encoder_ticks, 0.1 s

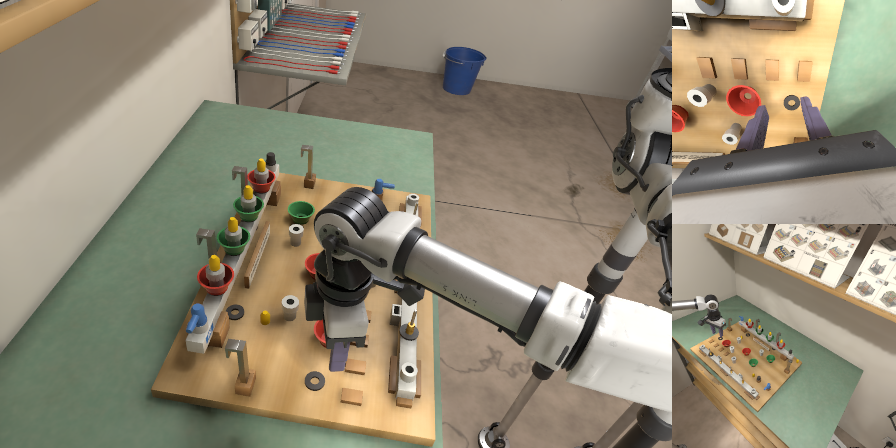R joints -84 89 92 111 91 89 138, 649 221 92, 0 0 -100, -26 96 0, 44. Torso joints 650. Base. Camera 638 628 652, 5 -77 -64, -99 -14 9
1092,3065,3093,3312,3084,3056,3614,44,650,0,0,2048

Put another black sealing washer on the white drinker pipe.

1116,3055,3108,3257,3099,3042,3645,44,651,0,0,2048
